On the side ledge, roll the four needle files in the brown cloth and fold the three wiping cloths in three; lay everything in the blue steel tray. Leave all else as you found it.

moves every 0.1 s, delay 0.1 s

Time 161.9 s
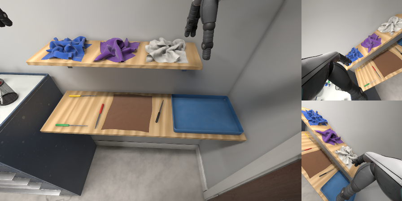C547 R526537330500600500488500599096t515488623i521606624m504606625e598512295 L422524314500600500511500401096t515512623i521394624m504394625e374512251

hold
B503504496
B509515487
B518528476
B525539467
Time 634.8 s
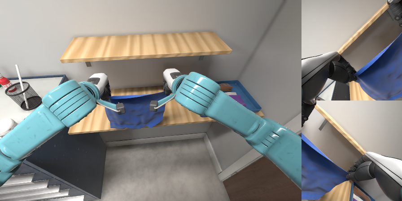C547 R513586338496595532490468594000t515542626i520551626m505549626e580586292 L460587333497595532510532406000t511460625i520451625m504450627e404585272

R501525497494500500500 L500525497494500499500
R501528499496500500500 L500527499496500500500
R501530500 L500530500497500500500
R500530500498500499500 L499530500e495507488
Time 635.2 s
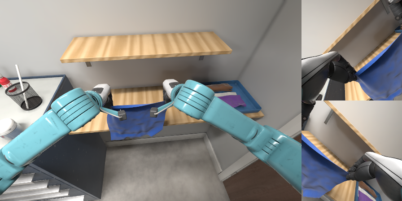C547 R514597336497597523490477597000t515542626i520551626m505549626e581590288 L460597330498597523511524403000t511460625i520451625m504450627e404589268

R500530501 L499530500499500500500e494506488
R501529501499500500500 L499529501
R501527502 L500527503
R500526507501500500500e505503493 L499526508
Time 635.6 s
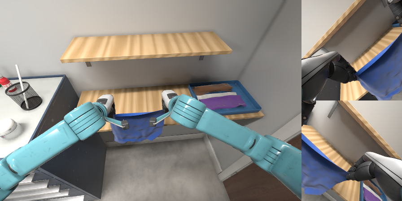C547 R513610336498598521490479597000t515542626i520551626m505549626e583594283 L460610331497598521511521403000t511460625i520451625m504450627e403592263

R499525513502500500500 L498525513501500500500
R499524520 L497524519502500500500
R498524523502500500500 L497523523503500500500
R498521525 L497521525
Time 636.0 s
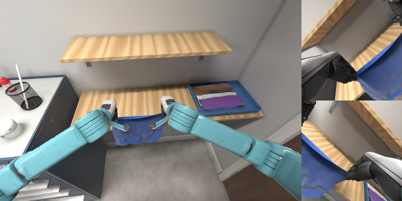C547 R513621341498597523490477597000t515542626i520551626m505549626e584595281 L460621336497597522511523403000t511460625i520451625m504450627e404594261

R498518525502500501500 L497518525502500500500
R498514525502500501500 L497515524
R498512523 L497512522502501500500
R498510523 L497510522e505496509
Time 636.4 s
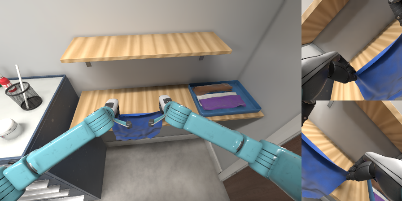C547 R512629351497597525490475596000t515542626i520551626m505549626e581596281 L459629346497597524511525404000t511460625i520451625m504450627e407595262

R498509523501500500500 L497509523e506495511
R498508523 L498509523
R498508523 L498508523
R498507523 L497506523
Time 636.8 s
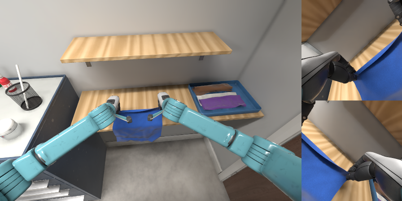C547 R511633361497597525490475596000t515542626i520551626m505549626e577595284 L458634355497597525510526404000t512460625i520451625m504450627e410594266

R498505522e490493511 L497505522
R498504521 L497504521
R498503521 L498503521
R498502520501500500500 L498502520
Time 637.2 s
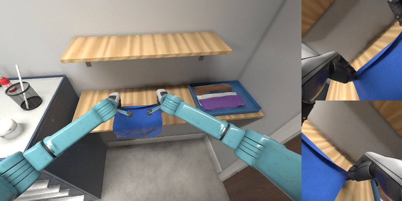C547 R510636370497597525490474596000t515542626i520551626m505549626e572593288 L456636364497597525510526404000t512460625i520450625m504450627e414592271

R498501519 L498501518501500500500
R498501517502500500500 L498500518502500500500
R499500517 L498501517502500500500
R499501516502500501500 L498500516502500500500
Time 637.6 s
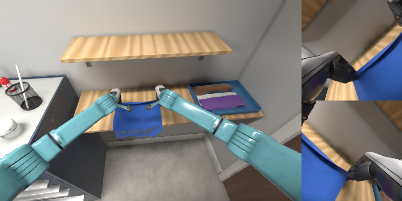C547 R509637378497596527490473596000t515542626i520551626m505549626e567591291 L456638372497596526510527404000t512460625i520451625m504450627e418590275

R499501514 L499500514502500500500
R499500511501500500500 L499500511
R499500507 L499500507
R500500504 L499500504
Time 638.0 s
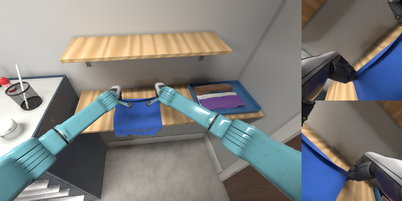C547 R508638383497596528490471595000t515542626i520551626m505549626e563589294 L455638378497596529510529405000t512460625i520451625m504450627e422588278

hold
hold
hold
hold
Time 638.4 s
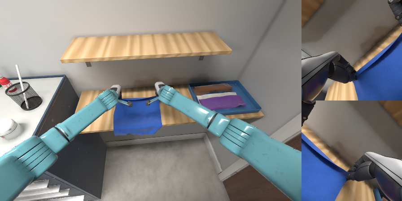C547 R508638385497596529490471595000t515542626i520551626m505549626e562588294 L455638379497596529510529405000t512460625i520451625m504450627e423587279

hold
hold
hold
hold
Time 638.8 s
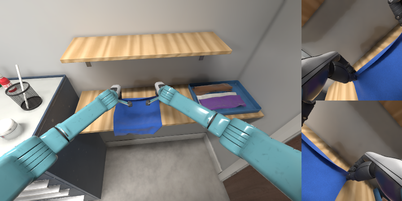C547 R508638384497596529490471595000t515542626i520551626m505549626e562589294 L455638379497596529510529405000t512460625i520451625m504450627e423588279

R500500501
R500500503501500500500 L500500502501500500500
R500499505 L500500503
R500499506 L500499504
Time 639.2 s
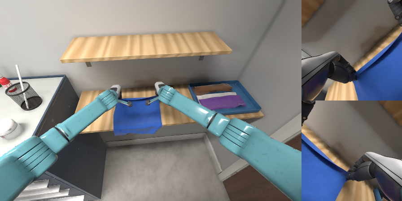C547 R508638385497596529490471595000t515542626i520551626m505549626e562588294 L455638379497596529510529405000t512460625i520451625m504450627e423588279

R499499506 L499499504
R500500506 L499499504
R500500506501500500500 L500499504501500500500
R500499506 L500499505
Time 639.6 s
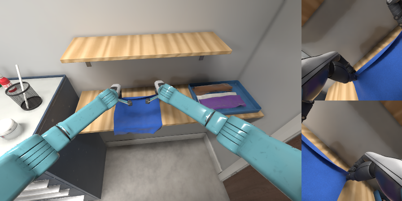C547 R508637387497595529490470595000t515542626i520551626m505549626e560587295 L455638381497596529510530405000t512460625i520451625m504450627e424587280

R499499506 L499500504
R500500506 L499500504
R500500505 L499500503
R500500503 L500500502
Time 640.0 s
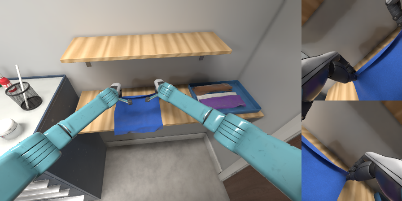C547 R508637390496595530490469595000t515542626i520551626m505549626e558586296 L455637383497595530510531405000t512460625i520451625m504450626e425586281

L500500501
hold
hold
hold
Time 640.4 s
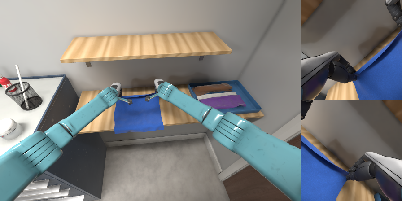C547 R508637391496595530490469595000t515542626i520551626m505549626e557585297 L455637383497595530510531405000t512460625i520451625m504450626e426586281

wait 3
R501498498501500500500 L500498499501500500500
R501496496502500500500 L500496497502500500500
R501496493503500500500 L499496495503500501500
R501497490503500500500 L499497493503500501500e490504494
R501499486503500500500 L499499490503500500500
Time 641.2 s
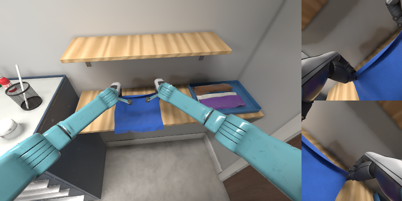C547 R508636389496594533490467594000t515542626i520551626m505549626e559587296 L455636382496594533510533406000t512460625i520451625m504450626e424587280

R501501485504500501500e514510490 L500501488504500500500
R501503484505500501500e513510489 L501503486505500501500
R501504483505500500500e511511488 L501504486504500501500
R501506484 L500505487503500500500
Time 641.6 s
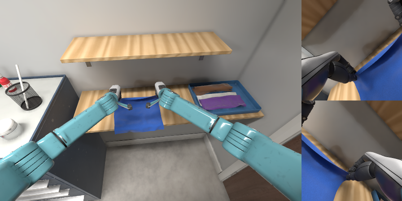C547 R508636383495592538490461592000t515542626i520551626m505549626e565591291 L455636378496592538510539408000t512460625i520451625m504450626e420590275

R502507486 L500507487
R501509487 L500509488
R501511488 L500510489
R501511489499500500500 L501511490499500500500
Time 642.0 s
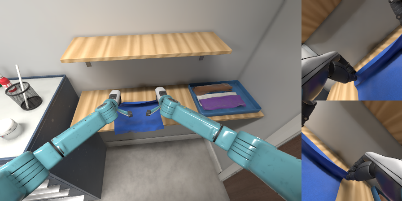C547 R509639377496591541490459591000t515542626i520551626m505549626e568595287 L455639372496591541510541409000t511460625i520451625m504450626e418594271

R502510490498500500500 L501510491498500500500
R502510491498500500500 L501510492497500500500
R501511492497500500500 L500511492497500500500
R501511493497500499500 L500511493497500500500
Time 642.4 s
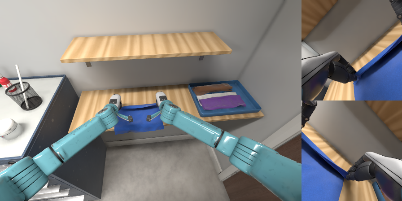C547 R509643373495592539490461591000t515542626i520551626m505549626e569597284 L456643368496592539510539408000t511460625i520451625m504450626e418596268

R501509494497500499500 L500510494497500499500
R501508496497500500500 L501508496497500499500
R501506497 L500505497
L500502499
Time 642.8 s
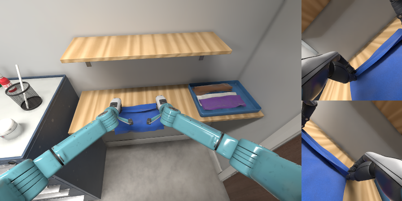C547 R509647370496594535490465593000t515542626i520551626m505549626e569598283 L456647365496594535510535407000t511460625i520451625m504450626e418597267

hold
hold
R500500500499500499500t503523491i499483493m500492495 Lt506477491
Rt502511495i501494497m499502498 L500499500499500500500t505489496i500503498m500499498
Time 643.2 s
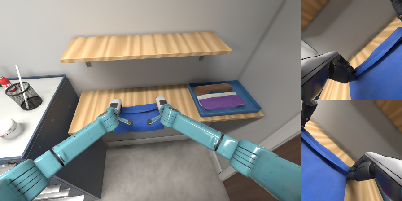C547 R509648369496594534490466593000t515542626i520551626m505549626e569598283 L456648365496594534510534407000t511460625i520451625m504450626e418597267

R500499500t500487500i501515501m499519500 Lt504512500i501482502m500484500
R500498500t500475500i500528501m500532502 L500498500499500500500t504526500i501468501m500466501
R500497499499500500500t501470499i500532499m501532501 L500498500t503533500i500471500m501471500
R500497499t500476499i499522498m501519499 L501497500t501523499i500479498m501483498
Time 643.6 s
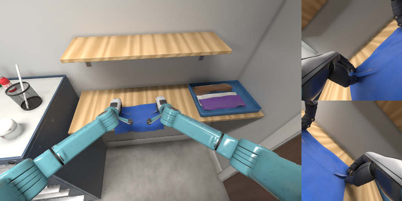C547 R510647369496594533490466594026t515528626i522568627m503570627e569598283 L456647365496594533510533406030t515474625i521430627m504428627e418597267

R500498499t500484498 L500498499499500500500t500512499i500491499m500494498
R500498499t500490498m500502499 L500498499t500507499
R500497499t500493498 L500497499i500499500
R500496499t500498500 L500496499t500501500
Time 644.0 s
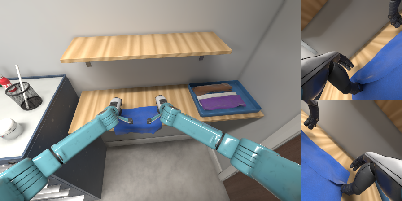C547 R510646369496595532490467594060t515508624i521583625m504583625e570598283 L456646365496595532510532406059t515491624i521416625m504417625e417596268

R500495498t500502501 L500495498t500498501e495498501
R500494498501500500500t500504501 L500494498501500500500e494498500
R500492497502500500500 L500492497503500500500
R500489496504500501500e506499499 L501490495504500500500t500499500
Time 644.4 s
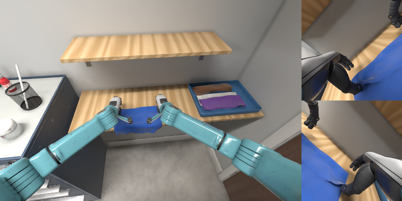C547 R510644368496594533490466594059t515509624i521583625m504583625e571598283 L456644364496594533510534406059t515490625i521417625m504417625e416596268

R501489495504500501500 L501489494504500501500
R501490494505500501500 L501489494505500501500
R500493491506500501500 L501493491506500501500
R501495487509500500500 L501496486509500501500
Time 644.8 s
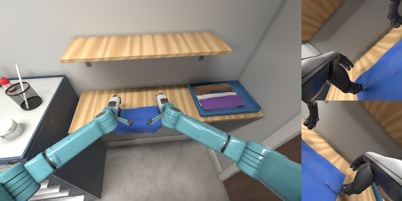C547 R510639366495592540490460591058t515510624i521583625m504583625e574598282 L456639362496592540510540409058t515490625i521417625m504417625e414597265

R501498479512500501500 L501498477511500501500
R501499472513500501500 L502499469513500501500
R502500466514500501500e511513471 L502500464514500501500e491514466
R502501464515500501500e511512470 L502501462515500502500e492512465
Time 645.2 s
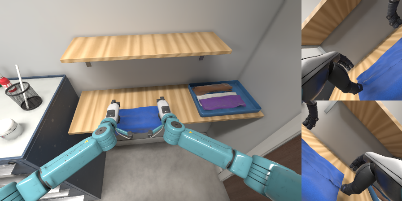C547 R510638357494584554491445583058t515510624i521583625m504583625e577603273 L457638352494584554509555417058t515490625i521417625m504417625e411602255

R501503464515500502500e508511470 L502503463516500502500e495510466
R502506466516501502500e504509472 L502506464516500502500e498509468
R502512466517501502500 L502512465517500502500e502508472
R502518468518500502500 L502518467518500502500e506508478
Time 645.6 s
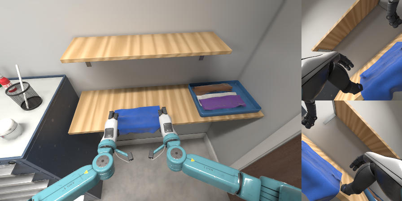C547 R511639343493569572493428569058t515510624i521583625m504583625e581607261 L457639337492569572507572431058t515490625i521417625m504417625e408606241

R501522475518500502500 L501522475518500502500
R500523484517500501500 L501523483516500502500
R498523492513500501500 L500523492513500501500
R498523498510500501500 L500523498510500501500
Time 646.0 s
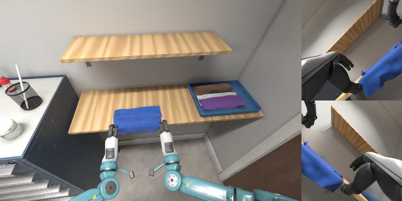C547 R512647334491549587495413549058t515510624i521583625m504583625e577610254 L458647328490550586505587451058t515490625i521417625m504417625e413609235

R499524502509500501500 L500524503509500501500
R499523504508500501500 L499523505508500501500
R499514504 L499515504
R500505502501500500500 L499506501501500500500
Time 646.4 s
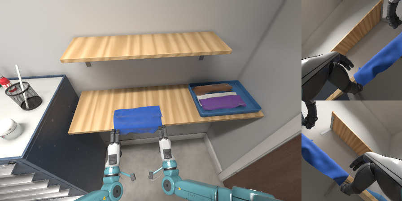C547 R511656335490537592496407537058t515510624i521583625m504583625e565612257 L457656329490538592504593463058t515490625i521417625m504417625e424611240

hold
hold
L500488502496499500500
L501475503491499499500
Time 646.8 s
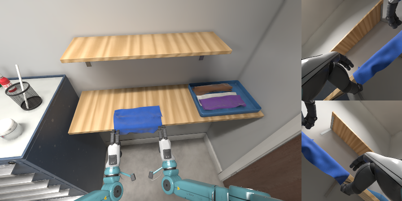C547 R511656335490537592496407537058t515510624i521583625m504583625e562612257 L457656329490538592504593462058t515490625i521417625m504417625e425611241

L503466507487500499500
L505463513485500499500
L507464525484500498500
L508471535483501498500e496495517
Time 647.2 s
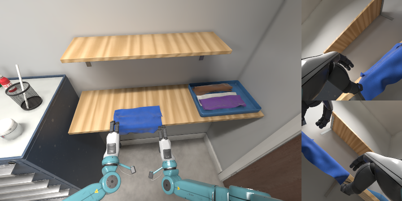C547 R511656335490537592496407537058t515510624i521583625m504583625e563612258 L459643333490556583506583445058t515490625i521417625m504417625e414609236

L507481542484501498500e504494529
L504490546486501499500e509492535
L501498548488500499500e513491537
L499503547489500499500e514489538
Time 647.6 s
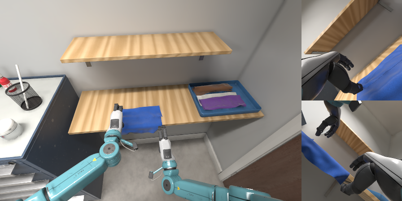C547 R511656335490537592496407537058t515510624i521583625m504583625e563612257 L461637351492572568507569428058t515490625i521417625m504417625e415607247

L497509539491500499500e513489531
L494513529493500499500e511490523
L491514514496500499500e504495511
L489511502498500499500
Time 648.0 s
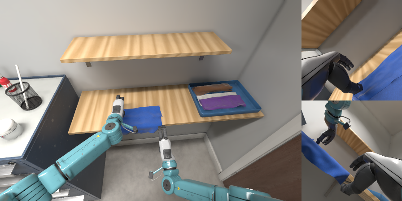C547 R511657335490537592496407537058t515510624i521583625m504583625e562612257 L460641366493580559508560420058t515490625i521417625m504417625e421603260

L489507494
L489503491
L490502489
L490501489
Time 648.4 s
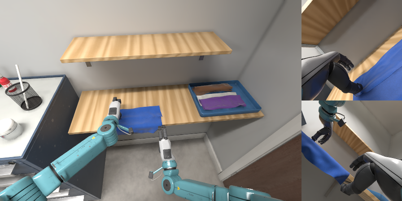C547 R511656335490537592496407537058t515510624i521583625m504583625e563612257 L455643363494581558509559420058t515490625i521417625m504417625e418603258

L490501490
L490500490
L491497489502500501500
L493494486505500501500
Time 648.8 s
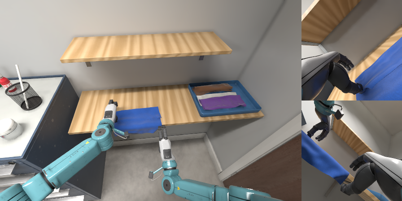C547 R511656335490537592496407537058t515510624i521583625m504583625e563612257 L452643359494581559509559420058t515490625i521417625m504417625e414603254

L497491480509500501500
L501490471512500501500e491506474
L506493460515500501500e494508468
L510498452517500502500e498509465
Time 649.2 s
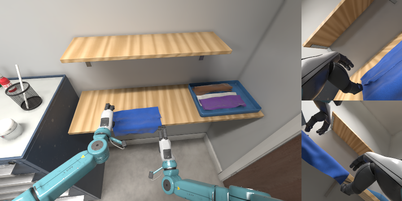C547 R511656335490537592496407537058t515510624i521583625m504583625e563612257 L450639349493572569508570429058t515490625i521417625m504417625e410605246

L513509454517499502500e506509470
L513521461517500502500e514509482
L512533474517500502500e525510497
L510539485516500501500
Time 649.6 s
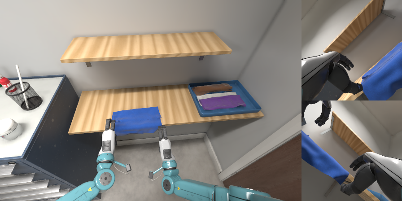C547 R511656335490537592496407537058t515510624i521583625m504583625e562612258 L455644332490552585506585448058t515490625i521417625m504417625e411609234

L507535494513501501500
L504526498508501501500
L501514500503500501500
L500505500
